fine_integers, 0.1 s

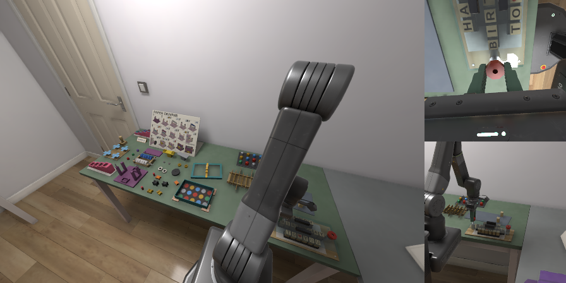R 313 -149 85, 0 0 -100, -100 0 0, 29. Base. Camera -87 29 751, 75 27 -60, 34 -94 0
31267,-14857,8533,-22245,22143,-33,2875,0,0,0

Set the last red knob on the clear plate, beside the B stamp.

31319,-14894,7795,-22237,22153,-32,0,-13,6,2
